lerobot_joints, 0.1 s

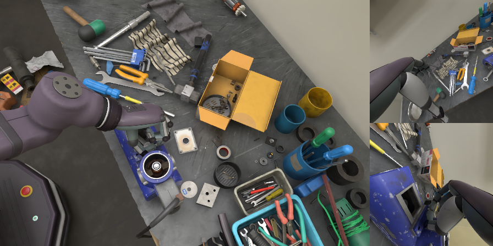R joints -28 29 -17 106 -89 37 57, 704 -207 104, 14 -57 -81, 98 19 4, 0, tips 17 31 121, 17 49 123, 7 37 66, -9 35 58, -22 35 52. L joints -21 11 6 81 -36 63 29, 611 174 333, 0 0 -100, -100 0 0, 114, tips 15 24 137, 21 -109 141, 4 -109 140, -13 -110 136, -28 -111 118. Torso joints 278. Camera 622 -392 690, 26 33 -91, 87 -49 7
{"right_j1.pos": -28.0, "right_j2.pos": 28.9, "right_j3.pos": -17.2, "right_j4.pos": 106.1, "right_j5.pos": -88.9, "right_j6.pos": 37.2, "right_j7.pos": 57.0, "right_grip.pos": 0, "right_thumb_x.pos": 16.5, "right_thumb_y.pos": 30.8, "right_thumb_z.pos": 120.9, "right_index_x.pos": 17.2, "right_index_y.pos": 49.3, "right_index_z.pos": 123.1, "right_middle_x.pos": 6.7, "right_middle_y.pos": 37.1, "right_middle_z.pos": 65.7, "right_ring_x.pos": -9.1, "right_ring_y.pos": 35.5, "right_ring_z.pos": 58.2, "right_little_x.pos": -22.4, "right_little_y.pos": 34.8, "right_little_z.pos": 52.1, "left_j1.pos": -20.5, "left_j2.pos": 11.2, "left_j3.pos": 6.0, "left_j4.pos": 81.3, "left_j5.pos": -36.2, "left_j6.pos": 63.4, "left_j7.pos": 28.9, "left_grip.pos": 100, "left_thumb_x.pos": 15.0, "left_thumb_y.pos": 24.4, "left_thumb_z.pos": 137.4, "left_index_x.pos": 21.0, "left_index_y.pos": -109.2, "left_index_z.pos": 140.6, "left_middle_x.pos": 4.0, "left_middle_y.pos": -109.3, "left_middle_z.pos": 140.5, "left_ring_x.pos": -12.5, "left_ring_y.pos": -110.0, "left_ring_z.pos": 135.9, "left_little_x.pos": -28.1, "left_little_y.pos": -111.1, "left_little_z.pos": 118.1, "t1.pos": 277.6}

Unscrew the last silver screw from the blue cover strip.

{"right_j1.pos": -26.3, "right_j2.pos": 26.2, "right_j3.pos": -17.4, "right_j4.pos": 109.2, "right_j5.pos": -93.7, "right_j6.pos": 29.9, "right_j7.pos": 55.2, "right_grip.pos": 0, "right_thumb_x.pos": 16.5, "right_thumb_y.pos": 30.3, "right_thumb_z.pos": 120.9, "right_index_x.pos": 17.2, "right_index_y.pos": 49.8, "right_index_z.pos": 123.1, "right_middle_x.pos": 6.7, "right_middle_y.pos": 37.1, "right_middle_z.pos": 65.6, "right_ring_x.pos": -9.1, "right_ring_y.pos": 35.0, "right_ring_z.pos": 58.7, "right_little_x.pos": -22.4, "right_little_y.pos": 34.4, "right_little_z.pos": 52.5, "left_j1.pos": -20.5, "left_j2.pos": 11.2, "left_j3.pos": 6.0, "left_j4.pos": 81.3, "left_j5.pos": -36.2, "left_j6.pos": 63.4, "left_j7.pos": 28.9, "left_grip.pos": 100, "left_thumb_x.pos": 15.0, "left_thumb_y.pos": 24.4, "left_thumb_z.pos": 137.4, "left_index_x.pos": 21.1, "left_index_y.pos": -109.2, "left_index_z.pos": 140.6, "left_middle_x.pos": 4.0, "left_middle_y.pos": -109.3, "left_middle_z.pos": 140.5, "left_ring_x.pos": -12.5, "left_ring_y.pos": -110.0, "left_ring_z.pos": 135.9, "left_little_x.pos": -28.1, "left_little_y.pos": -111.1, "left_little_z.pos": 118.1, "t1.pos": 277.4}
